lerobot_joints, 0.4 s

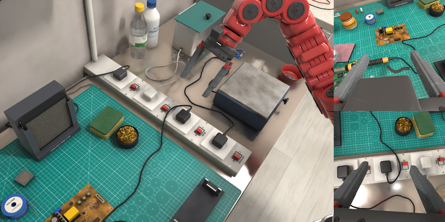R joints 41 13 30 24 -79 38 -49, 473 -455 175, 48 32 -82, 55 -84 0, 80. L joints -1 11 11 25 62 -30 -35, 681 13 168, 48 -66 -58, -83 -56 -4, 80. Torso joints 603. Camera 685 89 750, -16 -61 -78, -99 12 11
{"right_j1.pos": 41.4, "right_j2.pos": 13.4, "right_j3.pos": 30.4, "right_j4.pos": 23.7, "right_j5.pos": -79.4, "right_j6.pos": 37.8, "right_j7.pos": -48.6, "right_grip.pos": 100, "left_j1.pos": -0.5, "left_j2.pos": 11.0, "left_j3.pos": 10.6, "left_j4.pos": 25.4, "left_j5.pos": 62.0, "left_j6.pos": -30.0, "left_j7.pos": -35.2, "left_grip.pos": 100, "t1.pos": 602.7}

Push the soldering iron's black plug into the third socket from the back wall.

{"done": true}
